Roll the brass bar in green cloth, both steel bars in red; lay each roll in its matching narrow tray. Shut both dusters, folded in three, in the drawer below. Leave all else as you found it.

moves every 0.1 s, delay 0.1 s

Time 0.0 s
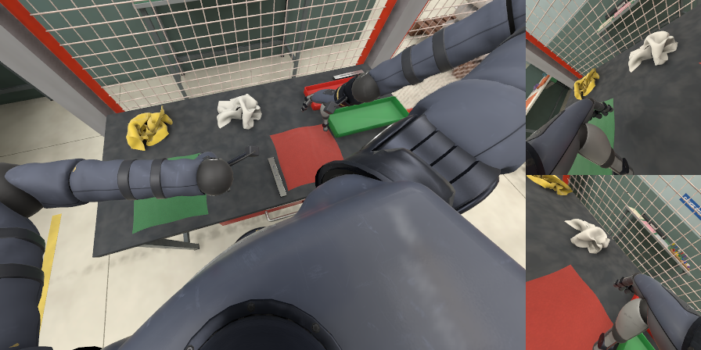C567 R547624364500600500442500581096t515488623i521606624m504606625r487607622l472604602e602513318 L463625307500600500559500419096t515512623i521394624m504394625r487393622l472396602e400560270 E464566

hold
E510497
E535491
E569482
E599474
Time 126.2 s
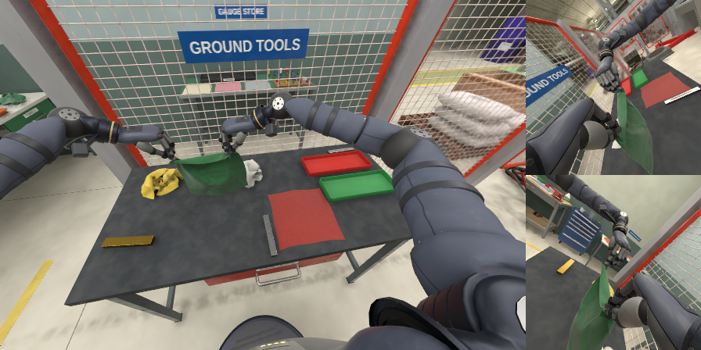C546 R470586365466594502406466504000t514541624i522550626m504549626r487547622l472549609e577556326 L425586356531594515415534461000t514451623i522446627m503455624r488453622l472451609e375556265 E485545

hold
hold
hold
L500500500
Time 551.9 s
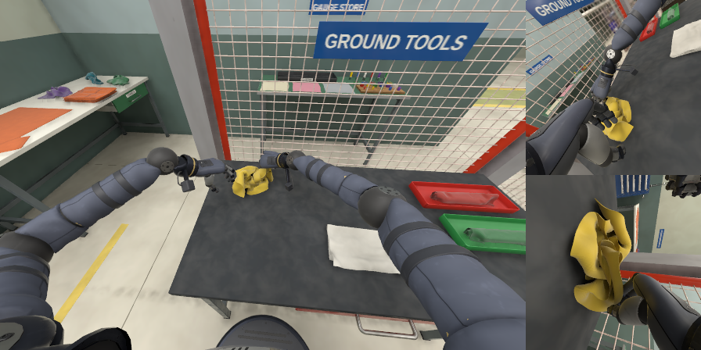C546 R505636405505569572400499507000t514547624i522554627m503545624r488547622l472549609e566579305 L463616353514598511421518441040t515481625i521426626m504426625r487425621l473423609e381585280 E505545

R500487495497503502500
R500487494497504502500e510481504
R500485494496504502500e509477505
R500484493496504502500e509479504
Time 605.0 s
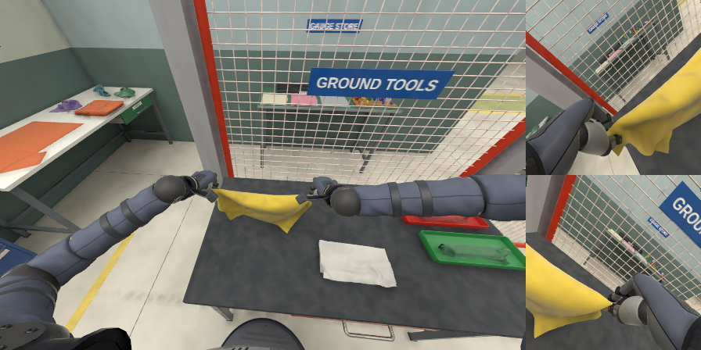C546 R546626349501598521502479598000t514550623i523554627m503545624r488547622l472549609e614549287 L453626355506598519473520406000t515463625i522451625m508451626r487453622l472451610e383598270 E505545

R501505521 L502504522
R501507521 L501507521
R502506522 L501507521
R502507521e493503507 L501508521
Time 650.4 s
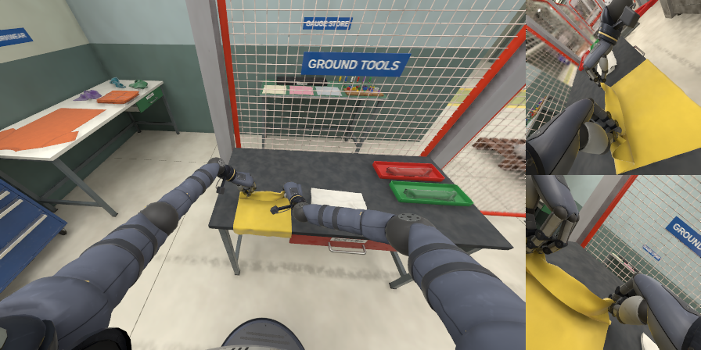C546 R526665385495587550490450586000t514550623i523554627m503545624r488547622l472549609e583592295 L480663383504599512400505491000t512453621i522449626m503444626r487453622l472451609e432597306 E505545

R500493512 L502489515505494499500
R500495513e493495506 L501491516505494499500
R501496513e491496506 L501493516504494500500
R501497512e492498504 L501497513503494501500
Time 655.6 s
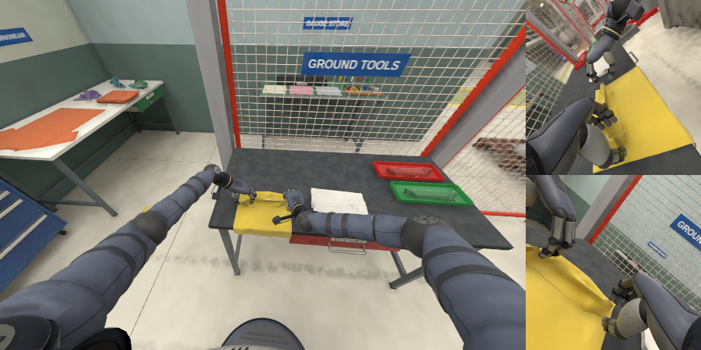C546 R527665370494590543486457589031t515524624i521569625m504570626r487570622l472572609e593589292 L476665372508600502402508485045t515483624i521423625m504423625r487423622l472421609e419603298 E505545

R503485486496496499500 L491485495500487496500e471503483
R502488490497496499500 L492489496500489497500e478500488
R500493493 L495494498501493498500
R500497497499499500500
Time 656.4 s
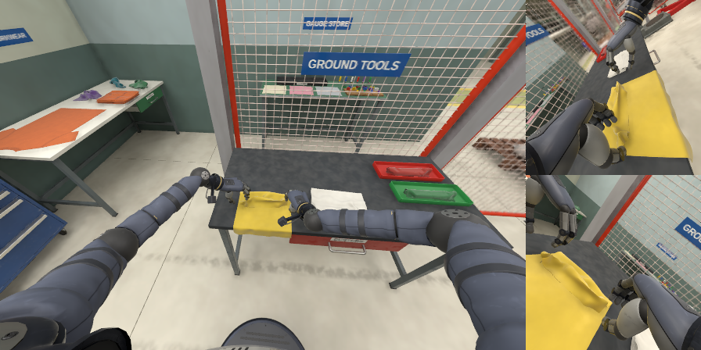C546 R528659364492593537480462590031t515524624i521569625m504570626r487570622l472572609e599583291 L472659370512599505407514466045t515483624i521423625m504423625r487423622l472421609e409604292 E505545

hold
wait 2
R494500507500498500500t500493500i500507500m500507500r500507500l500507500 L504500504501495498500
R488500514500497500500e487498510 L507500507502490496500
R484500518501496500500e484498511 L508501509503488495500
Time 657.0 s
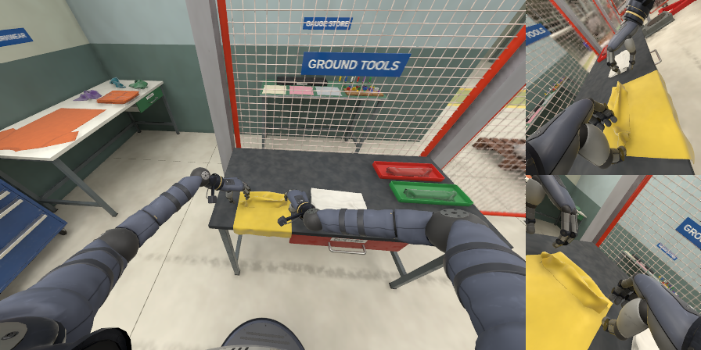C546 R527659365491593537479462590033t515523624i521570625m504571626r487571622l472573609e597583292 L473659371513599506408515463045t515483624i521423625m504423625r487423622l472421609e409605291 E505545

R483501518501494500500 L508502510504486495500
R484501517501494500500 L509503509505484495500
R486502516501494501500 L508503508505484495500
R488503513501494501500 L506503507505484494500
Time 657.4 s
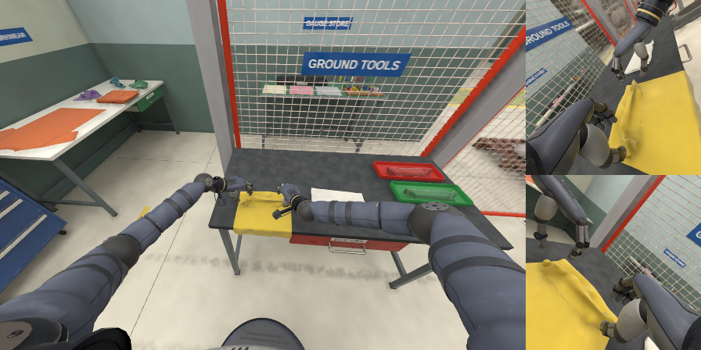C546 R519660374488592537471461587044t515517624i521576625m504576626r487576622l472579609e589583297 L477660376519597517422525443045t515483624i521423625m504423625r487423622l472421609e411609287 E505545

R490504510501494500500 L505504505505484494500
R492505508501494500500 L504505503505485494500
R495505506501494501500 L502505502505485495500
R498507503501495501500 L501508501504488496500
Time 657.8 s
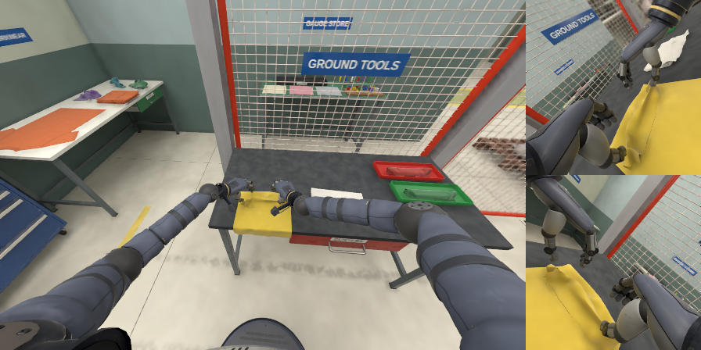C546 R514662378484592537463460584044t515517624i521576625m504576626r487576622l472579609e585586297 L479662379522593529440536429045t515483624i521423625m504423625r487423622l472421609e414616280 E505545

R499511501501497500500 L500512500502492497500
R499518499 L497519499501495499500
R500523499e490518493 L496523499
R501520499500500500500 L496521499
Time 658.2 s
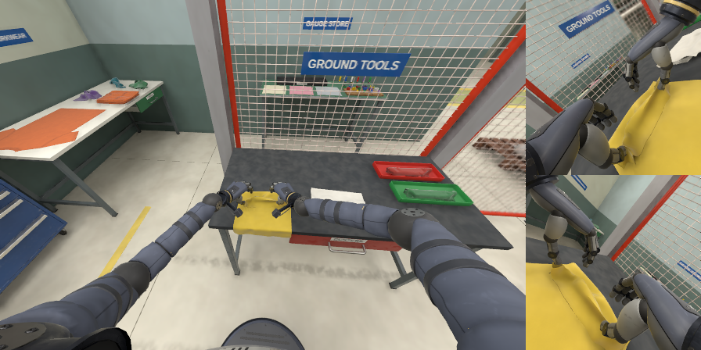C546 R514668379482591537460459582044t515517624i521576625m504577626r487577622l472579609e581593295 L479668379522591534450541424045t515483624i521423625m504423625r487423622l472421609e417620276 E505545

R500514499 L496514500
R501507499 L497507499
R501502499
Rt500499500
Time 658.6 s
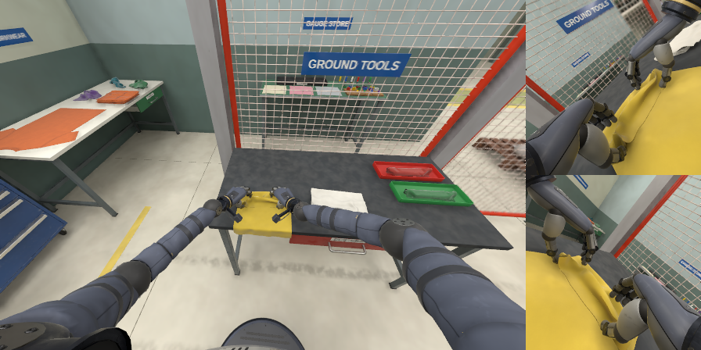C546 R514673378482591537459459582043t515518624i521576625m504577626r487577622l472579609e580596294 L477673379522591534450541424044t515483624i521423625m504423625r487423622l472421609e417619277 E505545

hold
Rt499498500
hold
R500501498t499497501 L499501499
R500501497 L498501498
R501501495 L498500496
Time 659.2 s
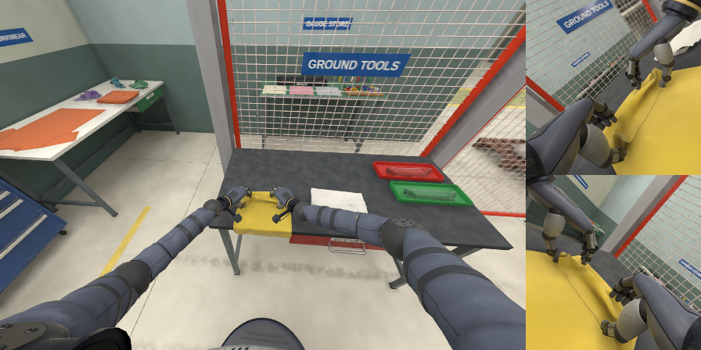C546 R514673378482591537459459582042t515519624i521576625m504577626r487577622l472579609e580596294 L477674379522591534449541424044t515482624i521423625m504423625r487423622l472421609e417619277 E505545

R501501493t500495500 L497500495
R501501493 L497500495
R501501493t501494500 L497500496t500501501
R501501494 L497500497
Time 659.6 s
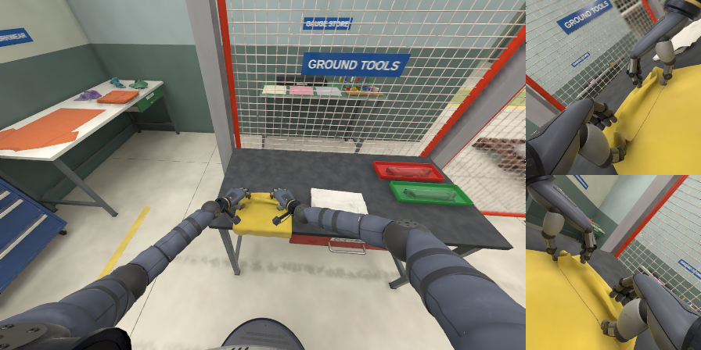C546 R514673375482591537459459582043t515519624i521576625m504577626r487577622l472579609e583596293 L476674376522591534449541424044t515482624i521423625m504423625r487423622l472421609e415620275 E505545

R501501496 L498500498t500502501
hold
Rt499495500 L499501499t499503500
hold
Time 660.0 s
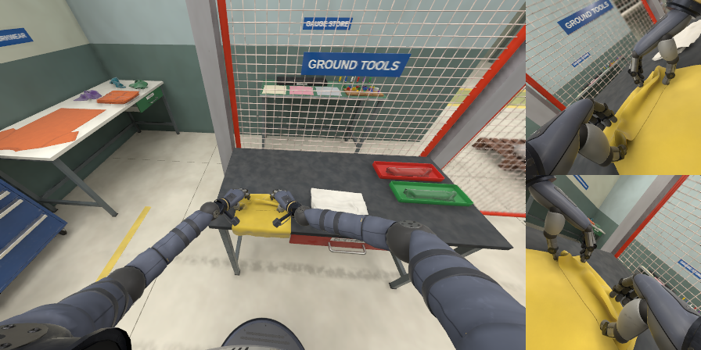C546 R514673374482591537459459582043t516518624i521576625m504577626r487577622l472579609e583596292 L475673375522591534450541424043t516481625i521423625m504423625r487423622l472421609e414620274 E505545

hold
Rt499495501 Lt498504500
hold
Rt498495501 Lt498505500
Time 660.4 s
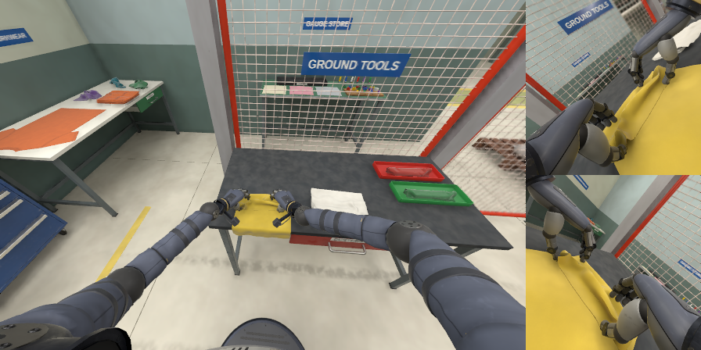C546 R514673374482591537459459582044t516518624i521576625m504577626r487577622l472579609e583596292 L475674375522591534450541424043t516481625i521423625m504423625r487423622l472421609e414620274 E505545

hold
Rt498494500
hold
Lt497505499
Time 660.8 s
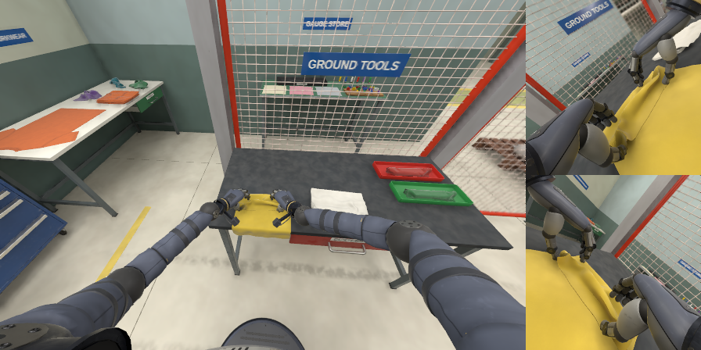C546 R514673374482591537459459582043t516518625i521576625m504577626r487577622l472579609e583596292 L475674375522591534450541424043t516482625i521423625m504423625r487423622l472421609e414620274 E505545

hold
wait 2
Rt498494500 Lt498504501
R501502500499501500500
R501502500497504499500
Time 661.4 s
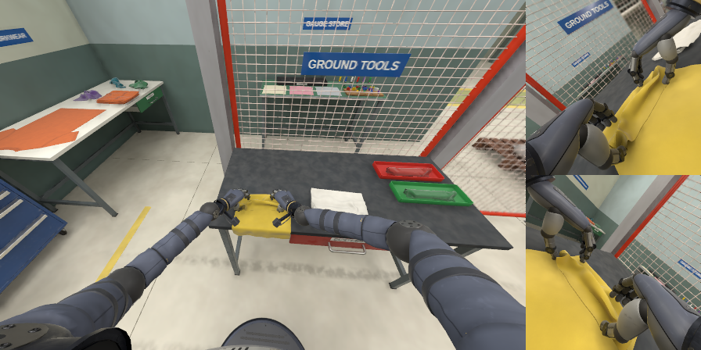C546 R514673374482591536460459582044t515517624i521576625m504577626r487577622l472579609e583596293 L475674375522591534450541424045t515483624i521423625m504423625r487423622l472421609e414620274 E505545

R501502501496507498500
R501502502495509498500
R502502503494510498500
R502502502494510498500e488488512 Lt497504500
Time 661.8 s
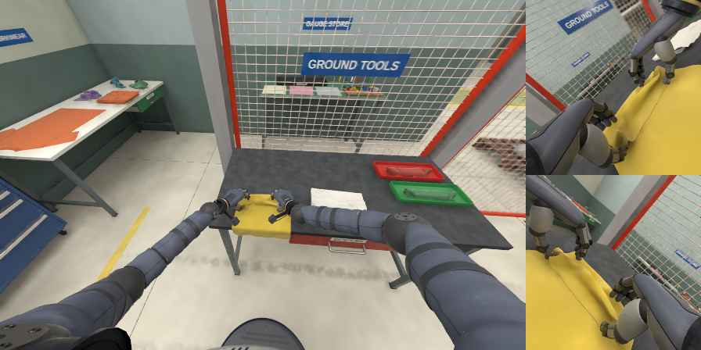C546 R515674375489594531470467589045t515516624i521576625m504577626r487577622l472579609e580591297 L475673375522591534450541424044t515483624i521423625m504423625r487423622l472421609e414620274 E505545

R502502502494510497500t498496500
R501502502493510497500
R502502502493511498500
R502502502493511499500t499498501
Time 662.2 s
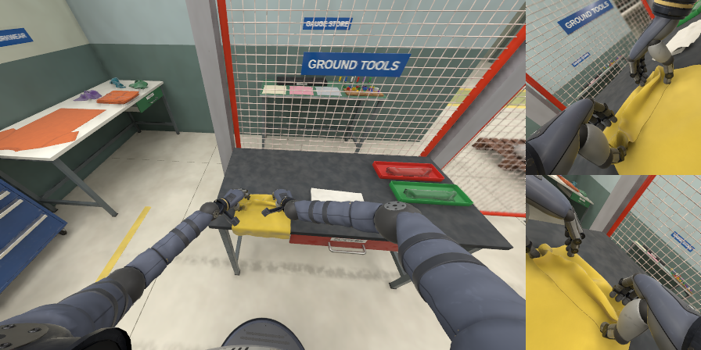C546 R516674375496597523485477596046t514515624i521576625m504577626r487577622l472579609e575587300 L475673375522591534450541424045t515483624i521423625m504423625r487423622l472421609e414620274 E505545

R502502502493510499500
R502502502494510499500 Lt498504501
R502502502494510499500t499499500
R502503502493509500500
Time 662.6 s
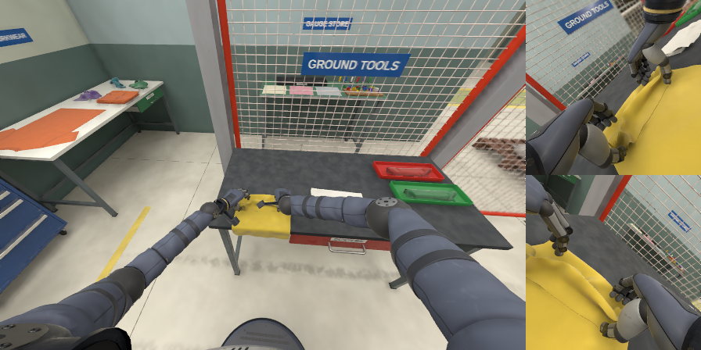C546 R517675375499599514498486599046t514515625i521576625m504577626r487577622l472579609e571586302 L475673375522591534450541424045t515483625i521423625m504423625r487423622l472421609e414620274 E505545

R501503503493508500500
R501503502494506500500t500499500
R500502501496504500500t500500499
Rt500501500 Lt498503500
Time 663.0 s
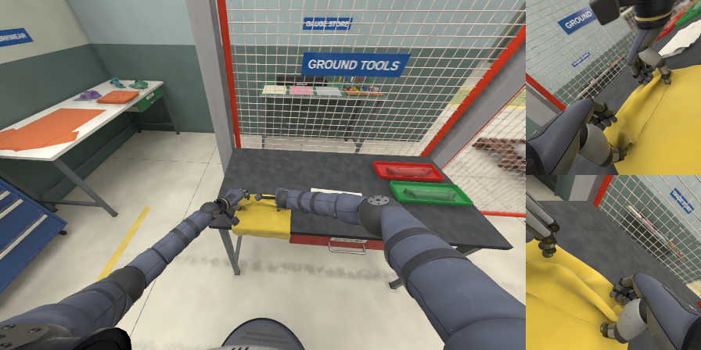C546 R518676376500600504509496600046t514515625i521576625m504577626r487577622l472579609e566586303 L475673375522591534450541424045t515483625i521423625m504423625r487423622l472421609e414620274 E505545

R500501501499500500500
Rt501501500 Lt498503499
hold
Rt501502500 L500501501
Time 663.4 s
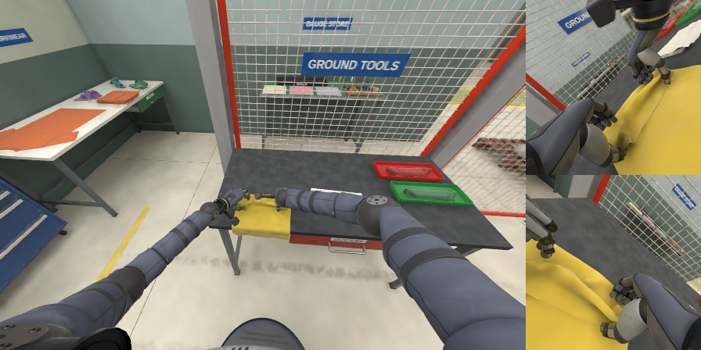C546 R518676376500600502510498599045t515516624i521576625m504577626r487577622l472579609e566586303 L475673375522591534450540424044t514483624i521423625m504423625r487423622l472421609e414620274 E505545

Lt499503500
R500501500
hold
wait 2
R501501509t500499500i500502500m500502500r500503500l500502500 Lt500502500
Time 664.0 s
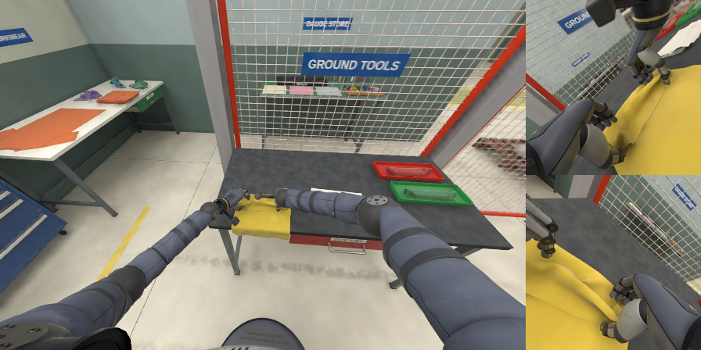C546 R518676376500600502510498600044t515517625i521576625m504577626r487577622l472579609e566586303 L475673375522591534449540424045t514484624i521423625m504423625r487423622l472421609e414620274 E505545

R502501517t500489500i500511500m500511500r500511500l500511500
R501502516500500500500t500478499i500519500m500518500r500517500l500518497
R501501513t501469496i500521500m500525499r500523500l500520493 Lt500501501
R501502508500500500500t501469493i500519498m500526498r500520500l500512495
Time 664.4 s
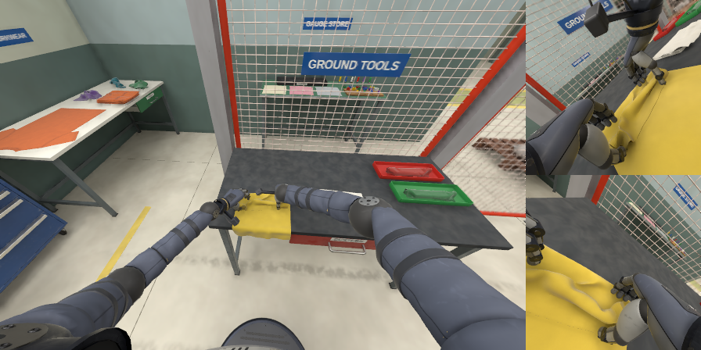C546 R518676382500600502510498600081t515498624i521594626m504594626r487593622l472596607e560587303 L475673375522591534449541424045t515484624i521423625m504423625r487423622l472421609e415620274 E505545

R501501504t501476492m500515499r500511500l500507496 Lt500501501
R499500501500500500500t500495499i500505499m500504500r500506500l499506497
Rt499507504i500502500
Rt499511505
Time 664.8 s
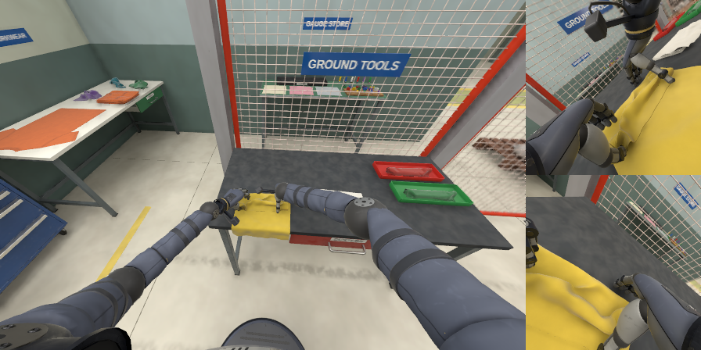C546 R518676383500600502510498600096t516478619i521605624m504608625r487606622l472602604e559588303 L475673375522591534449540424045t515483625i521423625m504423625r487423622l472421609e414620274 E505545

Lt500501500
hold
R501500501
Lt501500500
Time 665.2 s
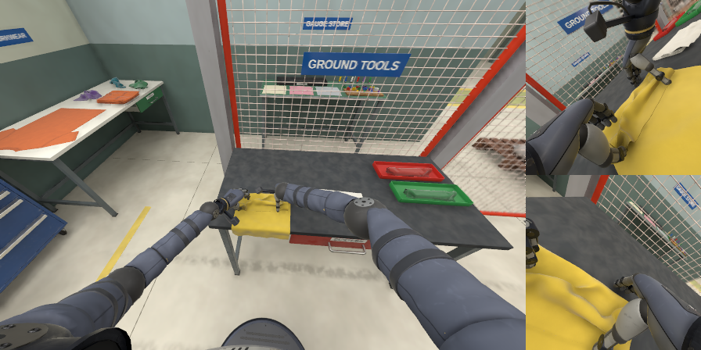C546 R518676383500600502510498600096t515487623i521606624m504607625r487607622l472605602e559588303 L475673375522591534449540424045t515483625i521423625m504423625r487423622l472421609e414620274 E505545

hold
hold
hold
hold
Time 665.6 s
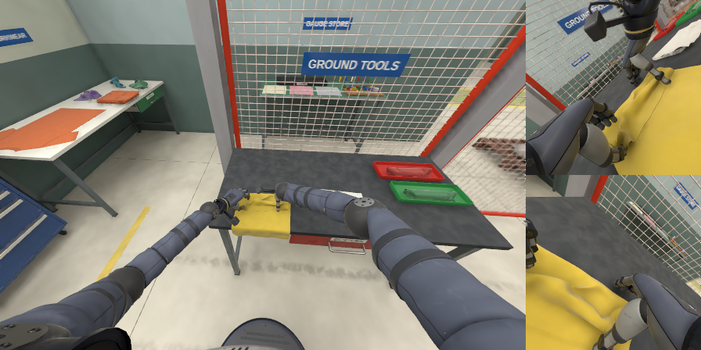C546 R518676383500600502510498600096t515487623i521606624m504607625r487607622l472605602e559588303 L475673375522591534449540424044t515483625i521423625m504423625r487423622l472421609e414620274 E505545

Lt500501499
hold
hold
hold
hold
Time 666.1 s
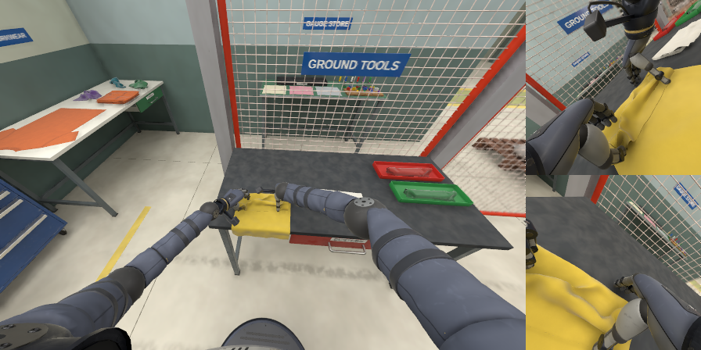C546 R518676383500600502510498600096t515487623i521606624m504607625r487607622l472605602e559588303 L475674375522591534449540424045t515483624i521423625m504423625r487423622l472421609e414620274 E505545

Rt500501500 Lt501500501
hold
hold
hold
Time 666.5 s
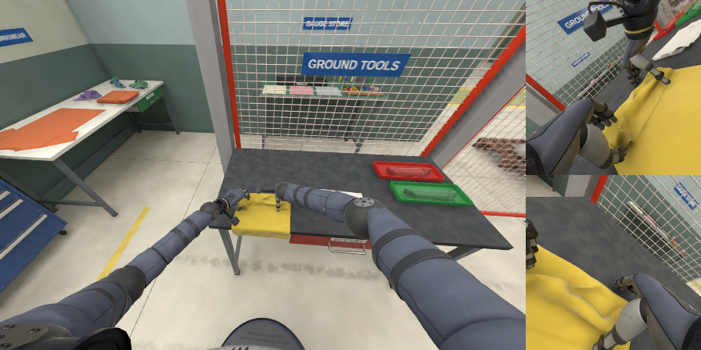C546 R518676383500600502510498600096t515488623i521606624m504607625r487607622l472605602e559588303 L475673375522591534449540424044t515483624i521423625m504423625r487423622l472421609e414620274 E505545

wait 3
Lt500501500
hold
R499499500501499500500e501496502
R498498499504497500500
R497497500506495499500
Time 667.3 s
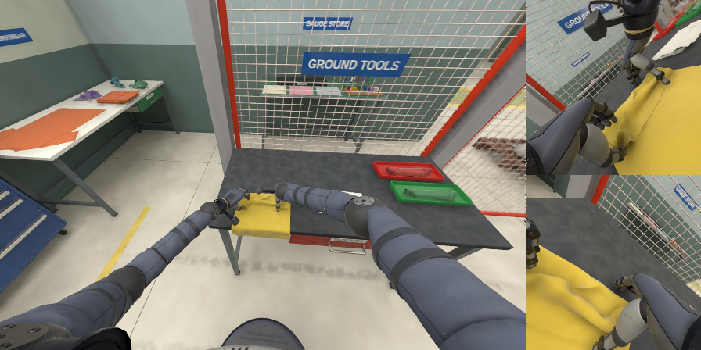C546 R518676383500600503508497600096t515488623i521606624m504607625r487607622l472605602e559587303 L475673375522591534449540424044t515483624i521423625m504423625r487423622l472421609e414620274 E505545

R497497500506495500500 L501501501
R498498501505496500500 L501501503
R500499503503497500500 L501501504
R499500504501497500500 L500501505
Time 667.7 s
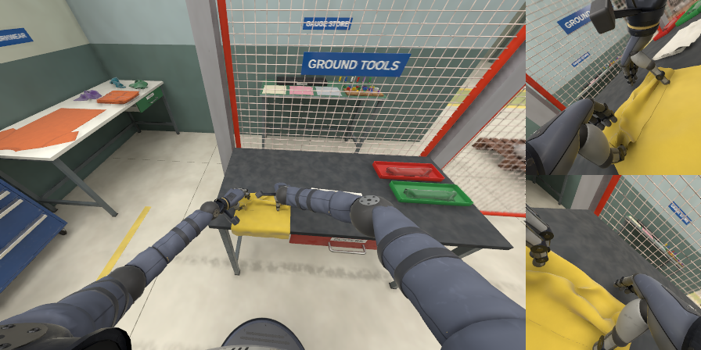C546 R517675384500599512501488599096t515488623i521606624m504607625r487607622l472605602e562586303 L475673377522591534449540424044t515483624i521423625m504423625r487423622l472421609e415620275 E505545

R499500506501497500500 L500501506
R499500507501498500500 L501501508
R500500509501498500500 L502501509
R500500509501498500500 L502501508
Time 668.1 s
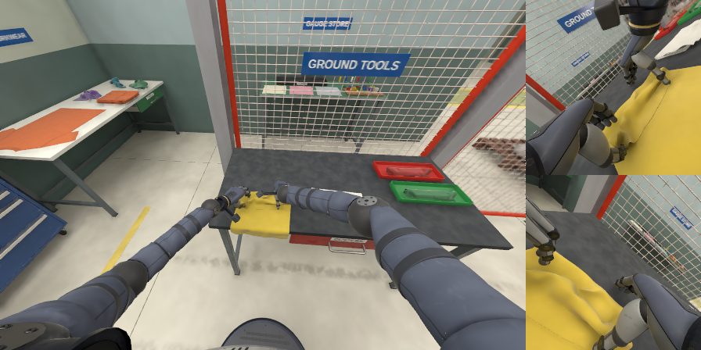C546 R517675387500599513497487599096t515488623i521606624m504607625r487607622l472605602e560587303 L476673380522591534449540424044t515482624i521423625m504423625r487423622l472421609e416618278 E505545

R500500507 L501501507
R500500505501499500500 L501501506t499501500
L500501503
hold
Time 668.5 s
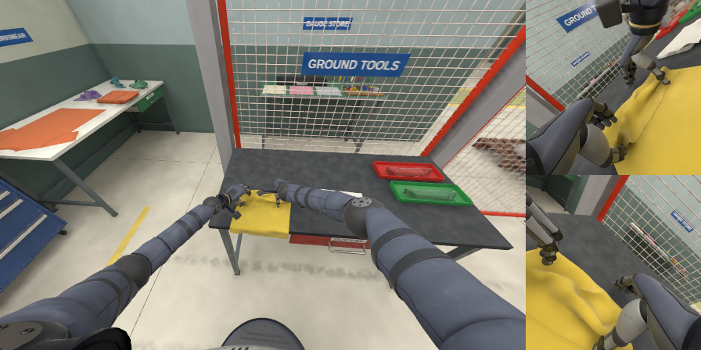C546 R517675389500599514496486599096t515488623i521606624m504607625r487607622l472605602e558587303 L476673382522591534449540424044t515482624i521423625m504423625r487423622l472421609e417617281 E505545

Lt499502501
hold
hold
Lt499502500
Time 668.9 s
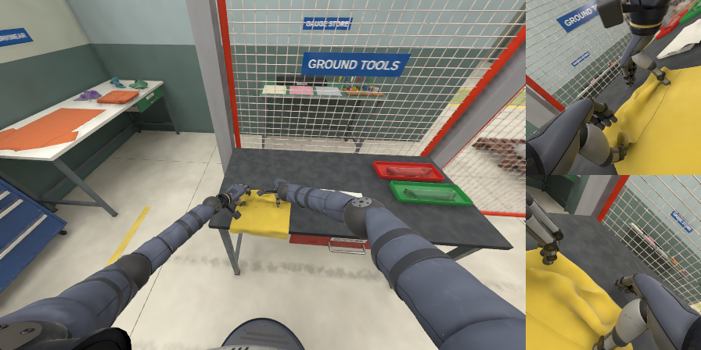C546 R517674389500599514496486599096t515488623i521606624m504607625r487607622l472605602e558587303 L476673382522591534449540424044t515482625i521423625m504423625r487423622l472421609e416617281 E505545

R501501501
R501502501t500501500
Rt500502500 Lt499503500
Rt500503500
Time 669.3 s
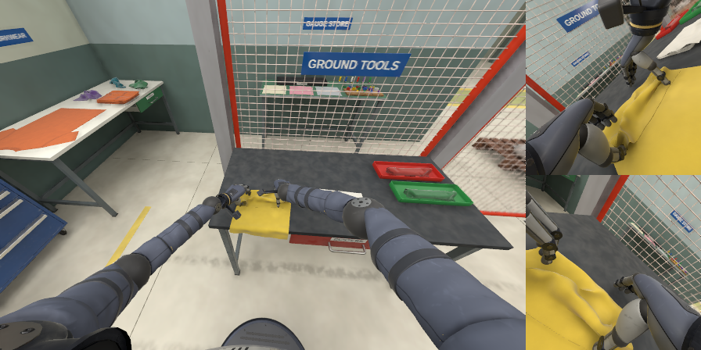C546 R517675389500599514496486599096t515488622i521606624m504607625r487607622l472605602e558588303 L476673382522591534449540424044t515482625i521423625m504423625r487423622l472421609e417617281 E505545

Rt500504501
hold
Rt500503501
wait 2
Rt500502500
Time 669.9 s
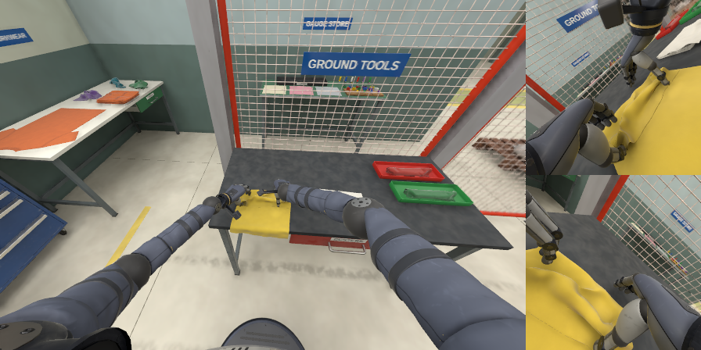C546 R517675389500599514496486599096t515490623i521606624m504607625r487607622l472605602e558588303 L476673382522591534449541424044t515482625i521423625m504423625r487423622l472421609e417617281 E505545

Lt499503499
hold
hold
hold
Lt500503501
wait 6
Rt501501501
hold
Lt500502501
Rt501501500
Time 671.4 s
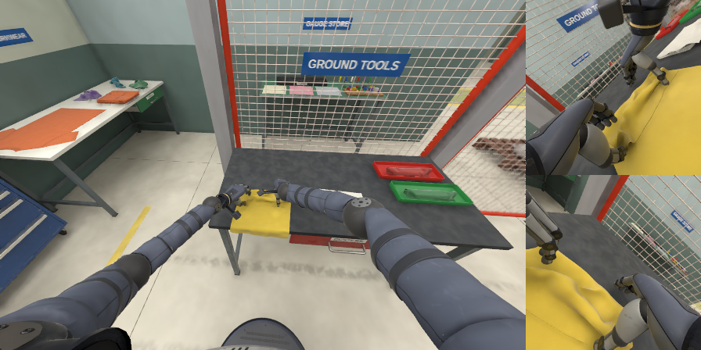C546 R517675389500599514496486599096t515491623i521606624m504607625r487607622l472605602e558588303 L476673382522591534449541424045t515483624i521423625m504423625r487423622l472421609e416617281 E505545

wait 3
Lt500503500
hold
hold
Lt500503499
hold
hold
R500496499502499500500
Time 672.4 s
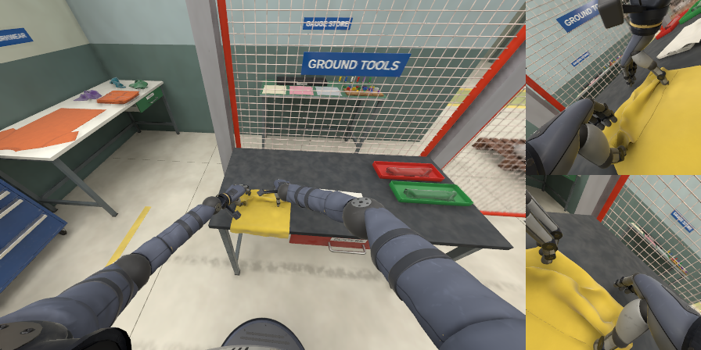C546 R517675389500599514496486599096t516491623i521606624m504607625r487607622l472605602e558588303 L476673382522591534449540424044t515483624i521423625m504423625r487423622l472421609e416617281 E505545

R500490497504497500500
R500485496504496501500t500499500
R500484496504495501500t499497500e520489502 Lt500502501
R500489497503497500500t499496500e513492501
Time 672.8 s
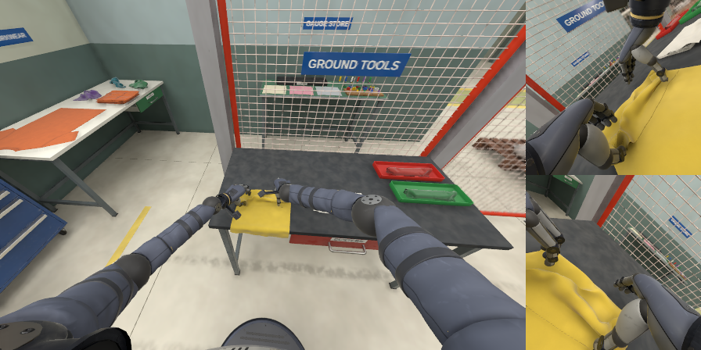C546 R517671388499598518492482598096t516492623i521606624m504607625r487607622l472605602e564585303 L476673382522591534449540424045t515483624i521423625m504423625r487423622l472421609e416617281 E505545

R500496499501499500500e505497501
Re501500500 Lt501502501
hold
Rt500502501i500496501m500498500r500498500l500499501
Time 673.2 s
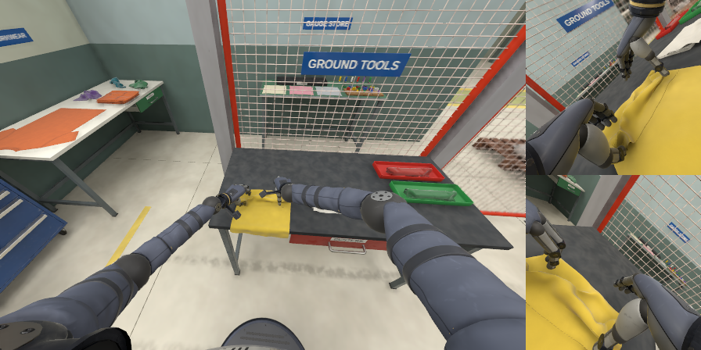C546 R517668388498598521489479597096t515487623i521606624m504607625r487607622l472605602e568583304 L476673382522591534449540424044t515483625i521423625m504423625r487423622l472421609e417617281 E505545

R501501494501499500500t500510501i500487501m500490500r500490500l501493504
R503500487503498501500t500512501i500485501m500488500r500488500l501491504
R506499482504498501500t500514501i500488500m500488500r500490499l500492504
R507498478505497501500i500489500m500488500r500489499l500492503e527502492 Lt500503500
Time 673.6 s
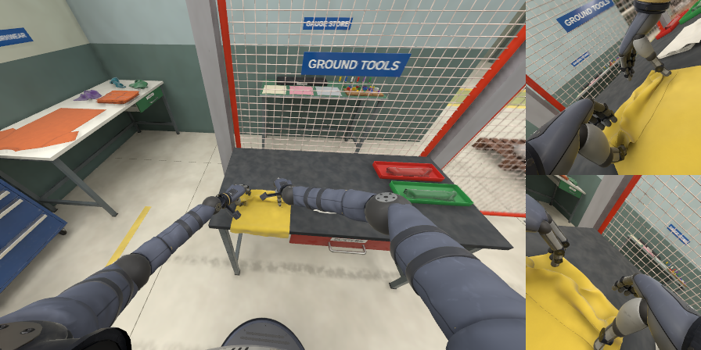C546 R518668385497597523488477597087t515494624i521594626m504598625r487598622l473599605e572584303 L476673382522591534449540424044t515482625i521423625m504423625r487423622l472421609e417617281 E505545

R506499477505497501500i500489500m500488500r500489500l500491503e525502491
R505500477505497501500t500502498i500489500m500488500r500488500l500485502
R504500477505497501500t500508499i500496500m500489500r500488500l500492501
R504501477505497501500t500511500i500496500m500495500r500495500l500495500
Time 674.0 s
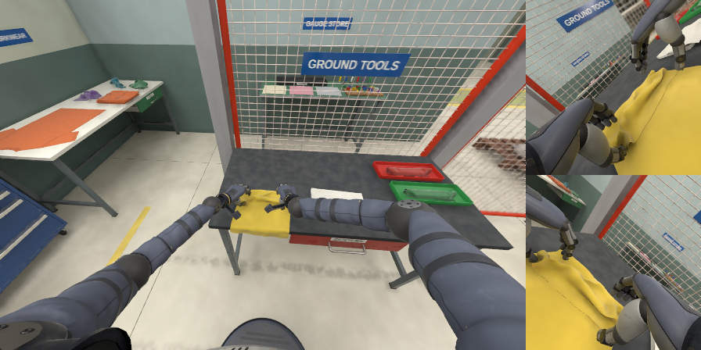C546 R520667375495595530484469594063t515504625i521580626m504584625r487585622l473587609e583586299 L476673382522591534449540424044t515483625i521423625m504423625r487423622l472421609e416617281 E505545

R503502478505497501500t500511500m500496500r500495500l500497500
R503503478505496501500t500504500i500494500r500498500e515508488
R502507479505496501500t500499500i500499500m500499500r500499500l500499500e512510488
R501513481506497501500t500504500i500498500m500499500r500499500l500499500e507515487
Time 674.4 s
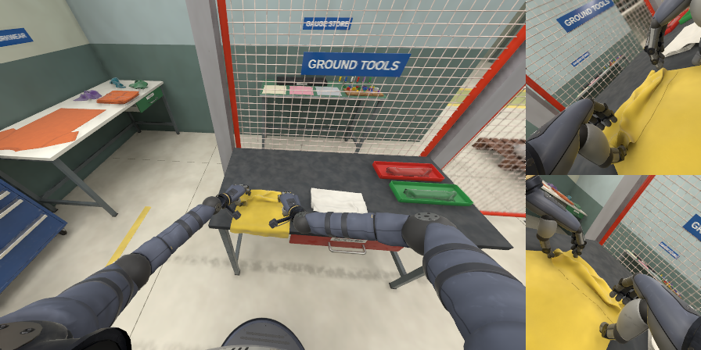C546 R521668364491592539479460589046t515515624i521575626m504577625r487577621l473579609e592591291 L476673382522591534449540424044t515483625i521423625m504423625r487423622l472421609e416617281 E505545

R499516486504498501500t501516498i500494499m500496499
R500515494t500501500i500501500m500499500
R500510499t499498500
Lt500502500
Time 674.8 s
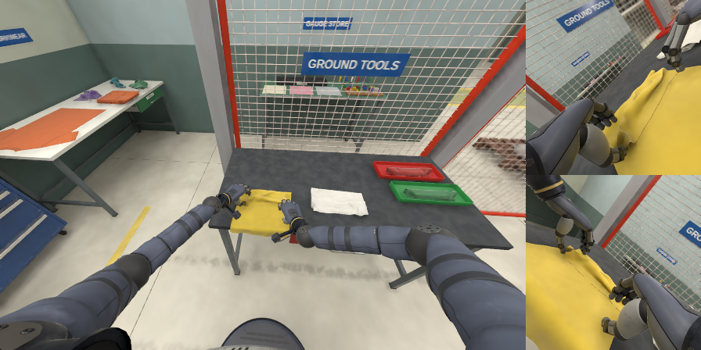C546 R521674359490590543477456587036t516523624i521573625m504575625r487577622l473579609e592595288 L476673382522591534449540424044t515483625i521423625m504423625r487423622l472421609e416617281 E505545

Rm500501500
Rt500494501
Rt500493501
R501502501t500492501 Lt500503500
R501502503
R502503506t499491501
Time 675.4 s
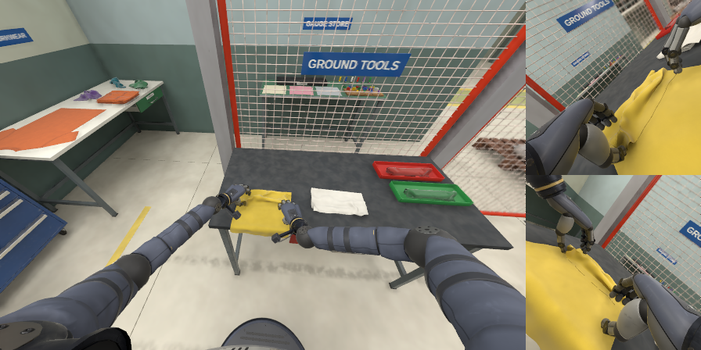C546 R522673360489590543478456587041t516520624i521576626m504576625r487577622l473579609e592595289 L476673382522591534449540424044t515482624i521423625m504423625r487423622l472421609e416617281 E505545

R503503508
R503504508t498492500
R503504508
R503504509
